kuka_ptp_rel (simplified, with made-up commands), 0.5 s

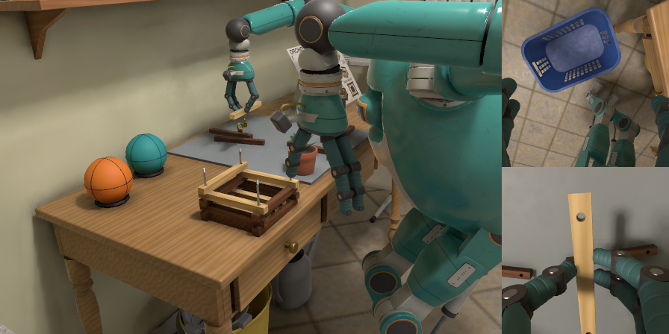R joints 113 85 -85 106 101 -82 70, 496 -302 148, 0 -1 -100, 91 -41 0, 12, tips 0 -16 145, 12 13 146, -12 13 147. L joints 121 128 -85 131 -71 92 -27, 310 424 219, 0 0 -100, 56 -83 0, 126, tips 0 75 145, 12 -74 147, -12 -74 147. Torso joints 395. Base. Camera 359 1049 514, 8 -92 -39, -100 -7 -5

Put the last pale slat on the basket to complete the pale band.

R: PTP_REL {A1 5.78, A2 -16.55, A3 1.72, A4 4.46, A5 0.96, A6 -1.30, A7 24.44}
R: GRIP(0.3)
L: PTP_REL {A1 -0.19, A2 -0.10, A3 -0.27, A4 0.05, A5 -0.17, A6 -0.27, A7 0.03}
SET_torso({t1 1.3})
